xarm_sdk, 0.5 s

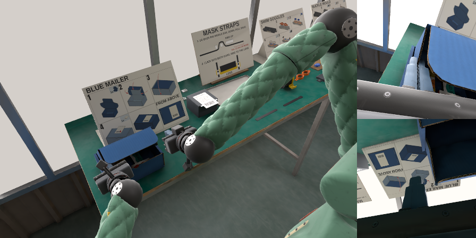R 618 193 179, 90 -9 -43, 10 100 -1, 0. L 682 426 126, 96 -5 -29, -3 -100 5, 2. Base. Camera 79 538 782, 62 -45 -64, -62 -79 -4
right.set_servo_cartesian([618.0, 193.4, 178.7, -179.2, 64.7, 175.0])
right.set_gripper_position(0)
left.set_servo_cartesian([682.2, 425.9, 125.7, 169.3, -72.8, 8.3])
left.set_gripper_position(14)
base.move(0.0, 0.0, 0.0)

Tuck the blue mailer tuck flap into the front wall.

right.set_servo_cartesian([622.8, 261.2, 227.7, -179.1, 56.9, 175.1])
left.set_servo_cartesian([682.2, 427.6, 124.7, 169.3, -72.6, 8.4])
left.set_gripper_position(0)
base.move(0.0, -0.1, 0.0)
